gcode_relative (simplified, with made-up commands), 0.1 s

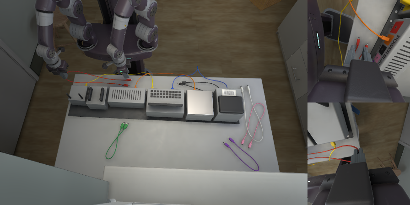R 305 -276 117, 0 -1 -100, -3 -100 1, 3. L 262 72 81, -2 12 -99, 99 12 0, 24. Base. Camera 914 281 1139, -41 -3 -91, -4 100 -2

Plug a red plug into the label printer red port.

T1 G91 G1 X0.0 Y0.0 Z0.0 A0.0 B0.0 C0.0 S0.4
T2 G91 G1 X-0.5 Y-0.8 Z-13.4 A1.1 B0.1 C-0.2 S24.5
